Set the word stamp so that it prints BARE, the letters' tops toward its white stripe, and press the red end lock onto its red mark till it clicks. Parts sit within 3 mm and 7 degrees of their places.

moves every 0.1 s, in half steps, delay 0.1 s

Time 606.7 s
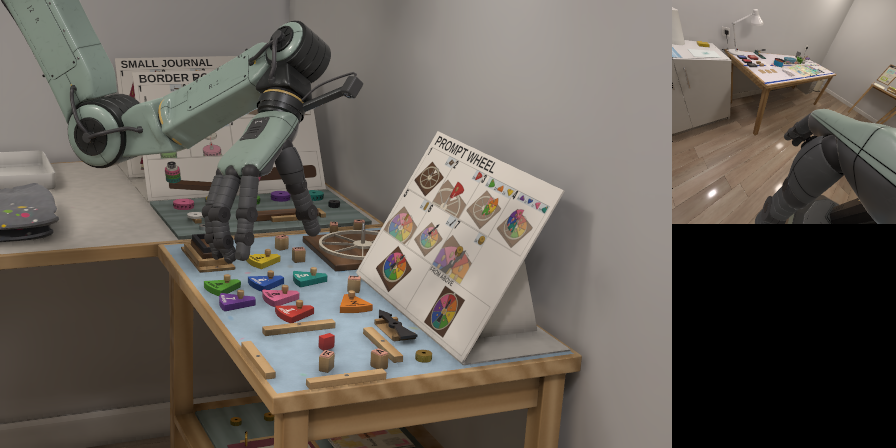C517 R489609595521596484434502425115t519487648i527625649m505626650r484626645e423591661

hold
Rm500498500
Ri497500500m500477498r500488501
Ri495500500m501448482r500451492
Ri493500499m502437455r502430465
Rm502456450r503443438
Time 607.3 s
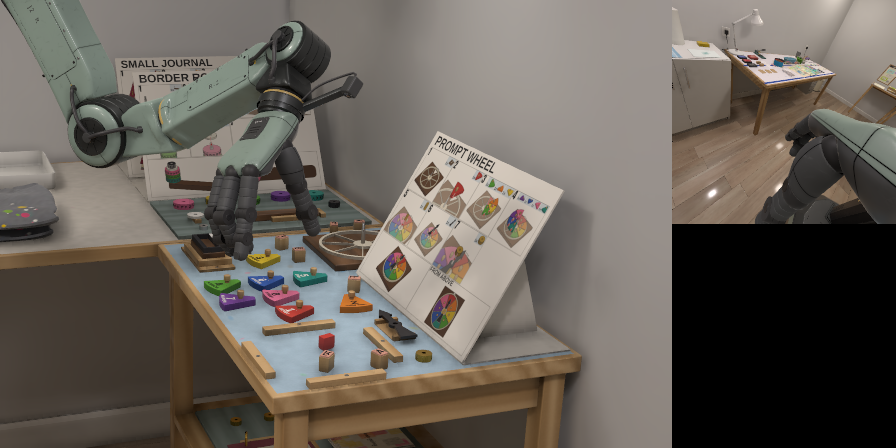C517 R489609595521596484434502425091t519487648i522623649m506571628r483574634e423591661

Rm502482466r503475446
hold
Rm500499492r500500492
hold
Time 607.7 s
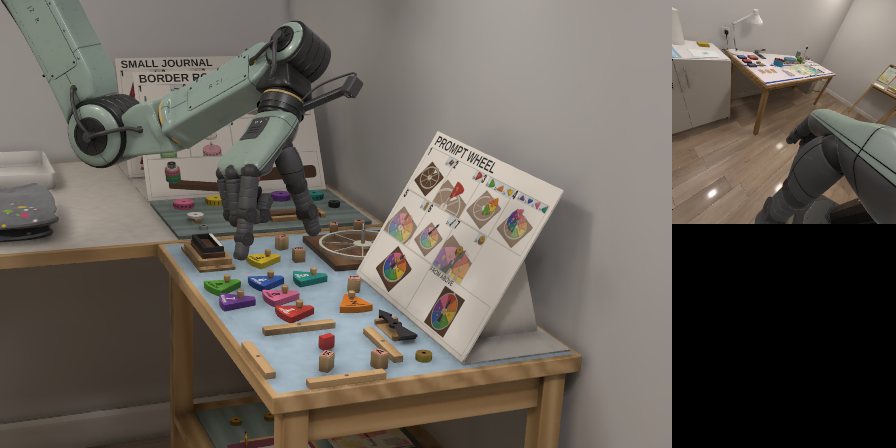C517 R489609595521596484434502425081t520487647i520621650m508553593r486549580e423591661

B496500500
B484500500
B470500501
B459500501
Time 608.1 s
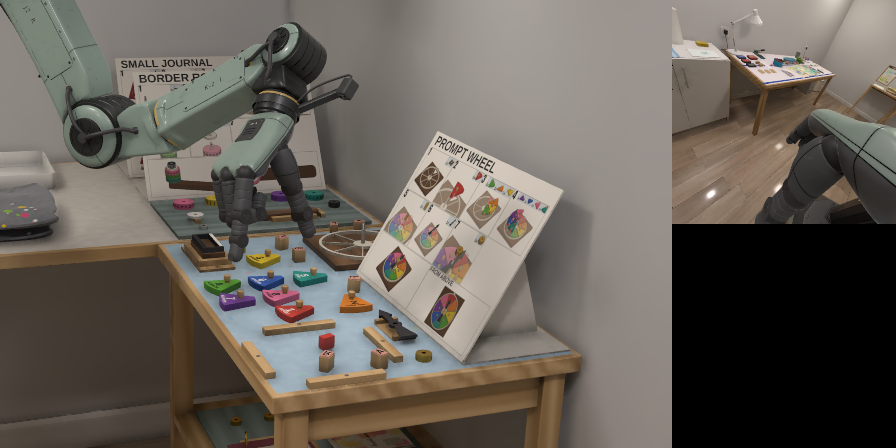C517 R484610594521596484434501425081t520487647i520621650m507553590r486548580e416591659

B454500501
B455500501
B462500501
B474500500
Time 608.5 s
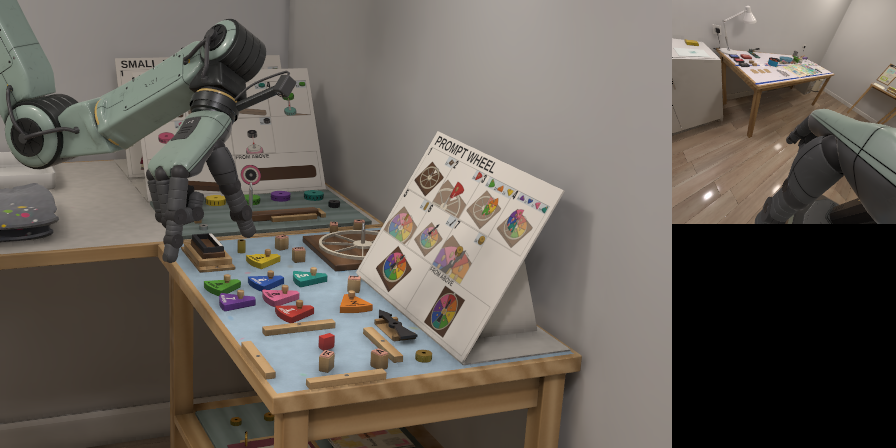C517 R464609588522596484434502425081t520487647i520621650m507553590r486548580e398591654

B488500500
hold
hold
hold
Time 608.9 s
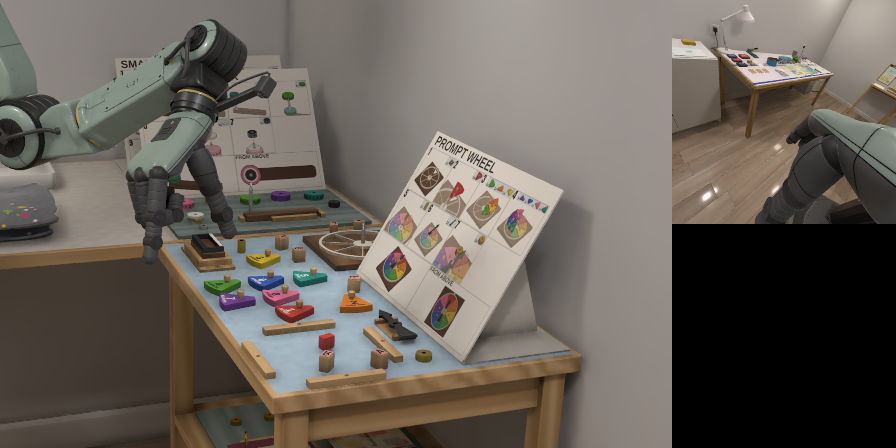C517 R462610588521596484434502425081t520487647i520621650m507553590r486548580e395591654

hold
hold
R500504500
R502516501e500516500
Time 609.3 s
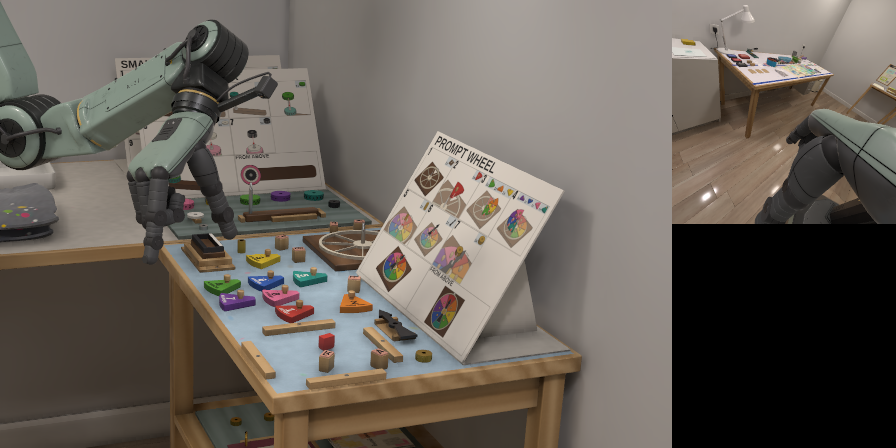C517 R462610588522596484434502425081t520487647i520621650m507553590r486548580e395591654

R502528501e500530500
R500532500e500534500
R498522499e500526500
hold
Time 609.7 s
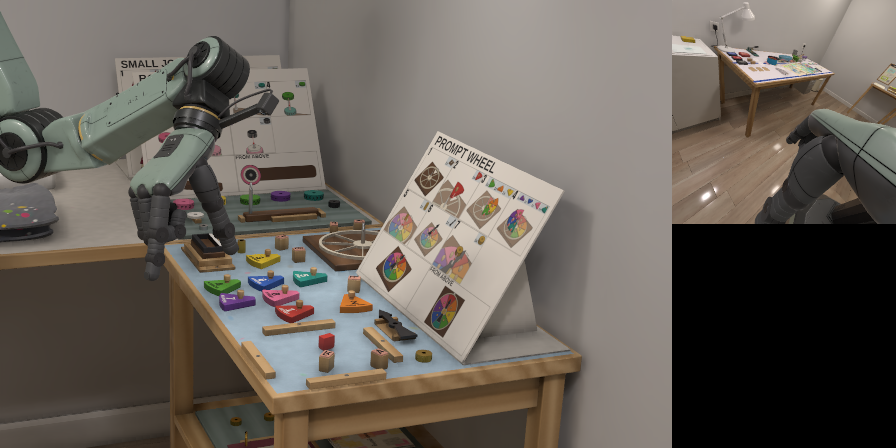C517 R462616588521596484434502425081t520487647i520621650m507553590r486548580e395597654

hold
hold
hold
hold
R503504520500496500500t500502500i500498500
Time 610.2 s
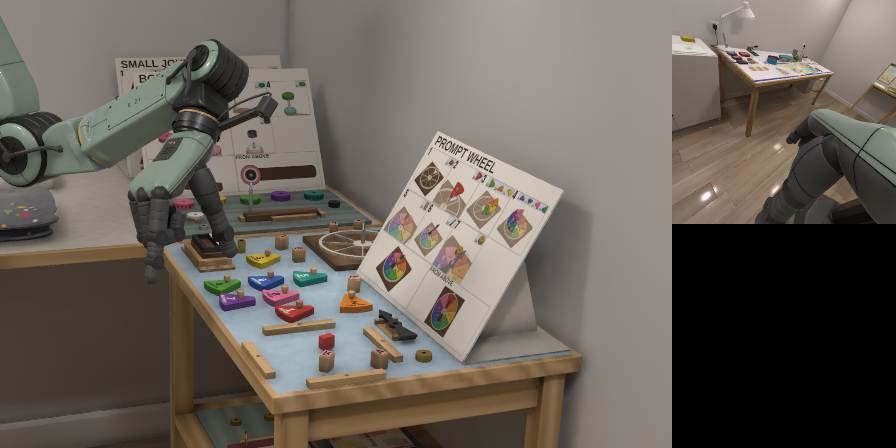C517 R462616588521596484434502425081t520487647i520621650m507553590r486548580e395597654

R505508541498490499500t500506501i500495500
R505512568497484497500t500508501i500493500
R507516590497478497500t500510501i500495499
R509518598497472497500t500510500
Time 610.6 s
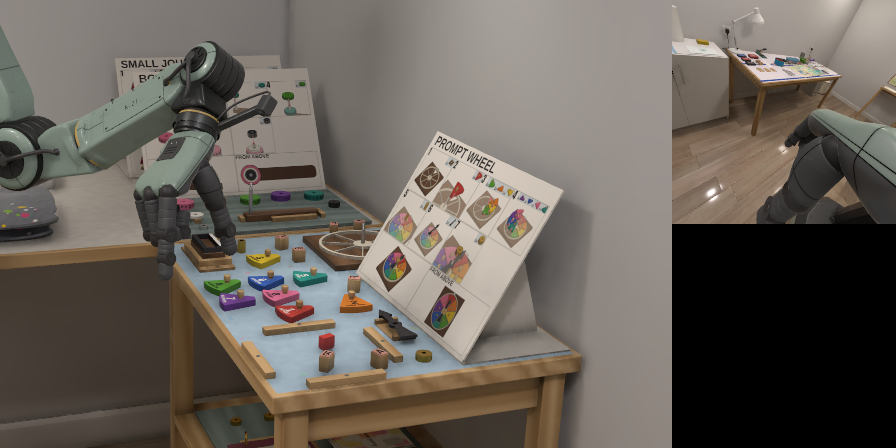C517 R464618602525596485443501418066t520496649i520610651m507553590r486548580e389602661

R509518598497468495500t500510500i500495499
R507518596500464494500t500510500i500493500
R506518592500464494500t500511500i500491500
R508516588499464496500t500511500i500490500
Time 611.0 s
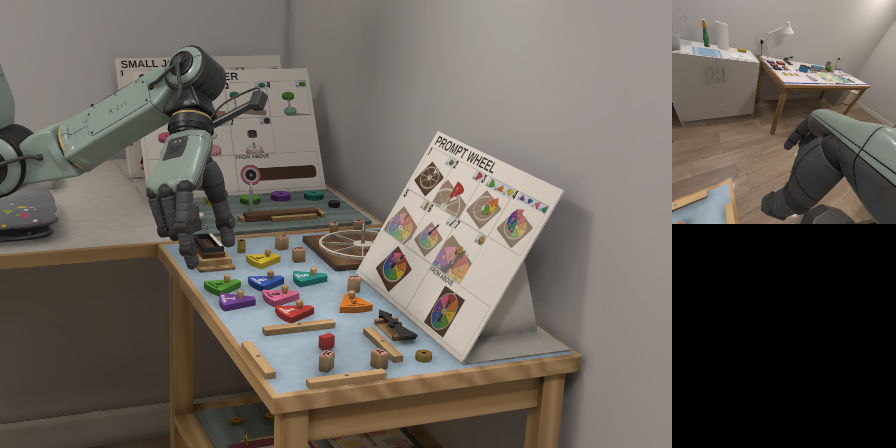C517 R465622623532594490466501406049t520509649i520602650m507553590r486548580e377607669

R509516584499464496500t500510500i500490500
R507516581500464494500t500510500i500490500
R508516579500464492500t500509500i500490500
R508514579500464492500t500509500i500489500
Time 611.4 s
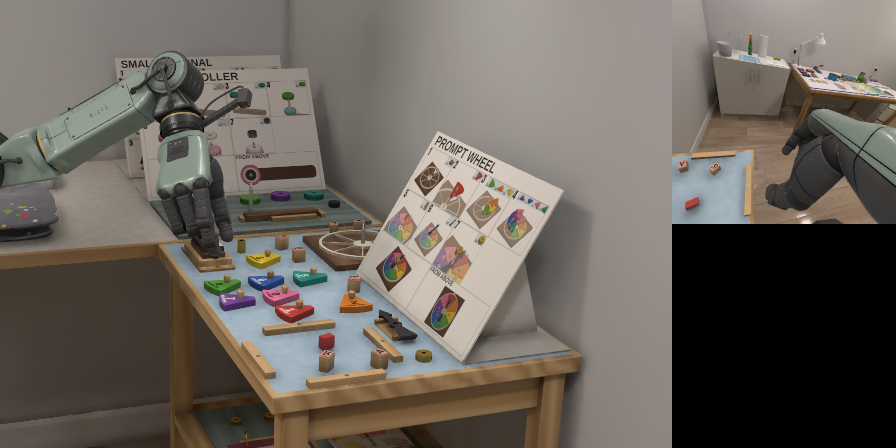C517 R467625642537593498493501400030t520522649i520590650m507553590r486548580e366609673

R507514577500466494500t500509500i500494500
R508516579502466494500t500508500i500494500
R510516580502464492500t500503500
R510514580502464492500t500501499i500495499
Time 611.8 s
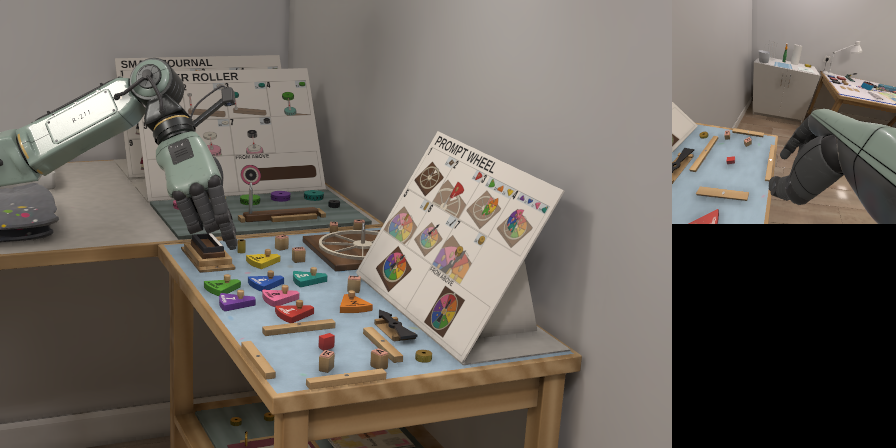C517 R469628660541591508519500402017t520531649i520582651m508553590r486548580e357611674

R507516581504464495500t500509498i501489497m500500498r500500498
R508518586504464495500t500501500i500499500m501500500r500499500
R511518589504464493500m500500501r500500501
R512518593504466493500r500500501
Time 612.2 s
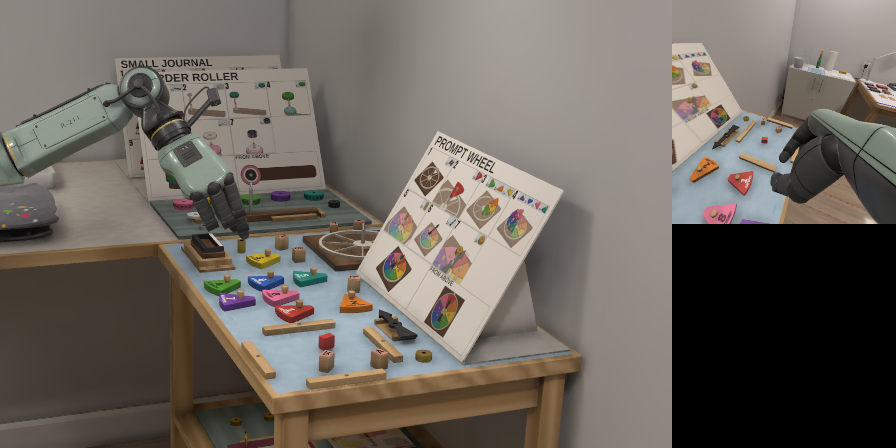C517 R471632679541589520545500411012t520534648i521578650m508552589r487548580e351611674

R512518595504468495500
R513518598504470495500
R513518598506474495500
R513518598505482497500
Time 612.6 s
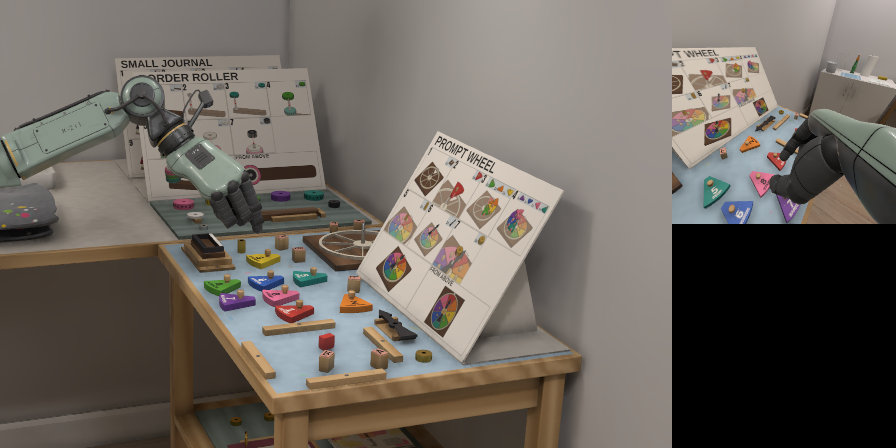C517 R473636701538587531563500422014t520532649i521579650m508553590r486548580e352611674

R512518600502490499500
R512516600
R511516599
R511516599
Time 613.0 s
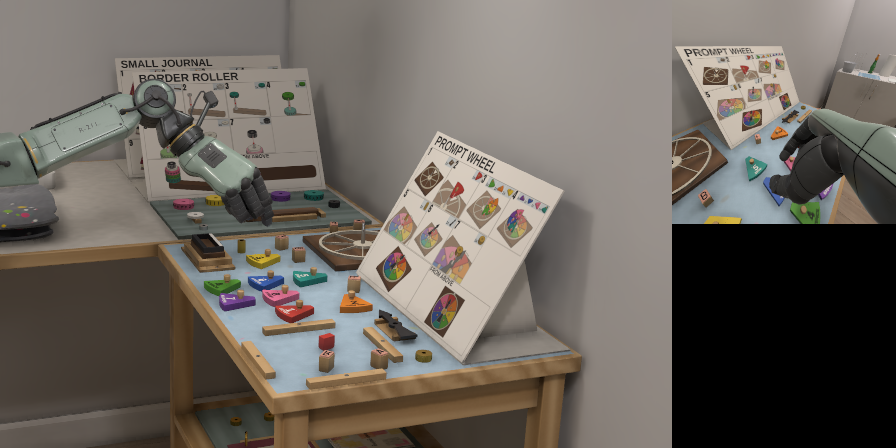C517 R475640723538587533566500425014t520532649i521579650m508553590r486548580e359610680

R512516600
R512516600
R511518599
R511522599
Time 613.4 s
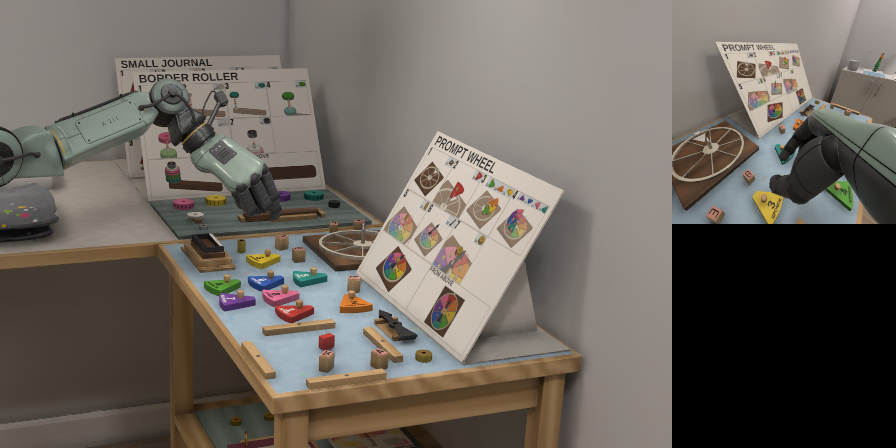C517 R478644745538587533566500425014t520532649i521579650m508553590r486548580e369607691

R511526597
R511530584
R511532570
R509530546
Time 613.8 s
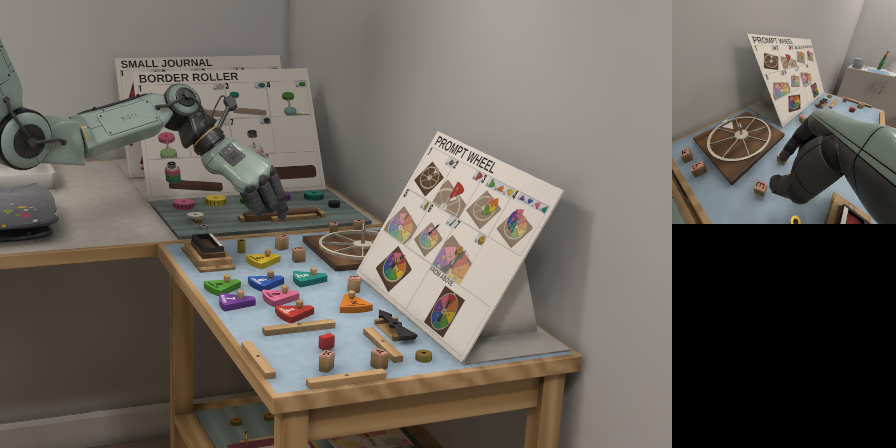C517 R480650764538587533566500425014t520532649i521579650m508553590r486548580e377602703

R506522523
R502512507
hold
hold
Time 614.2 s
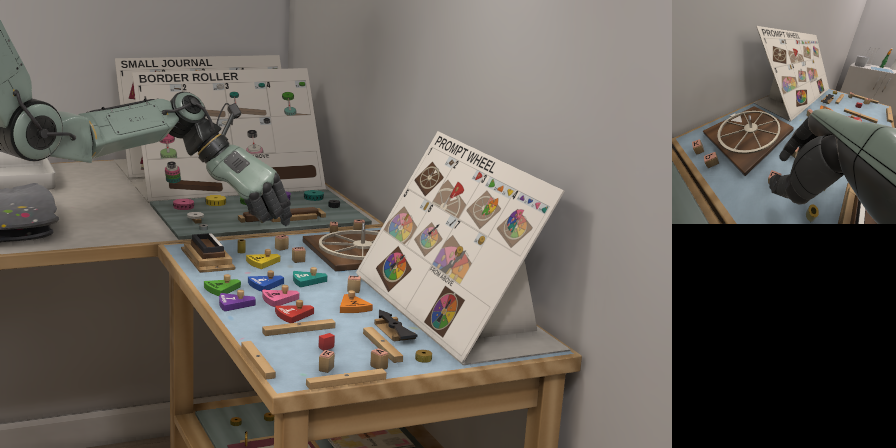C517 R481653767537587533566500425014t520532649i521579650m508553590r486548580e378601705

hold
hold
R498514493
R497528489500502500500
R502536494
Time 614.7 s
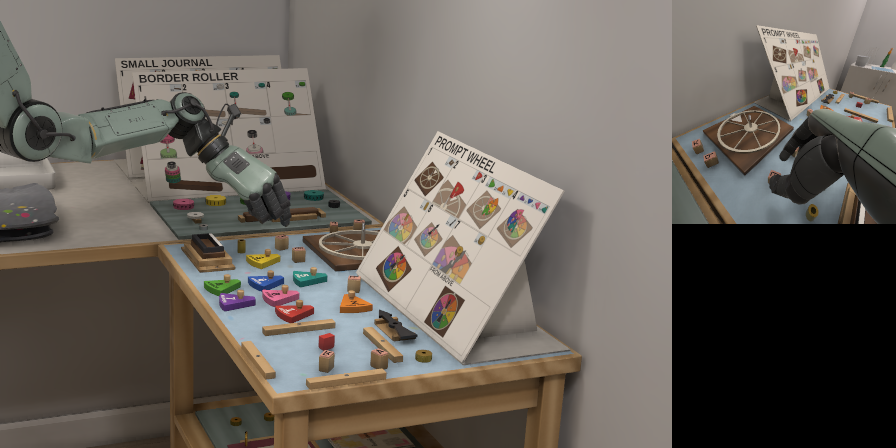C517 R480656766537587533566500425014t520532649i521579650m508553590r486548580e378601705

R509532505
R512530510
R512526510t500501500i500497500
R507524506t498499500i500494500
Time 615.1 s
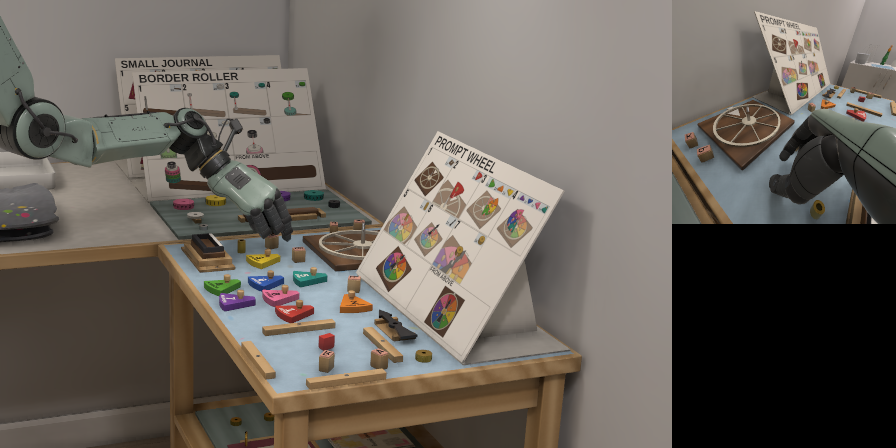C517 R482661768538586533566500425013t522534648i521579650m508553590r486548580e380600707

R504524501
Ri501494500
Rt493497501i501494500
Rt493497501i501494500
